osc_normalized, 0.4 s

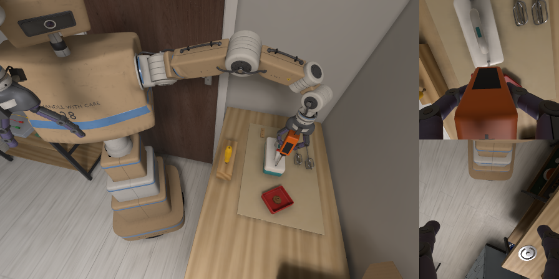R 285 -11 471, 0 0 -100, 0 100 0, 126, tips 0 -74 146, 0 74 147. L 283 719 243, 0 0 -100, 63 78 0, 35, tips 0 25 145, 0 -27 146. Base. Camera 650 299 838, -60 16 -78, 22 98 3

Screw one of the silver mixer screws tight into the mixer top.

[-0.003, -0.008, 0.000, 0.003, -0.001, 0.000, -1.00, 0.000, 0.000, 0.000, 0.000, 0.000, 0.000, -0.004, -0.008, -0.089, 0.000, 0.000, 0.000, 0.67, 0.000, 0.000, 0.000, 0.000, 0.000, 0.000, 0.000, 0.000, 0.000]
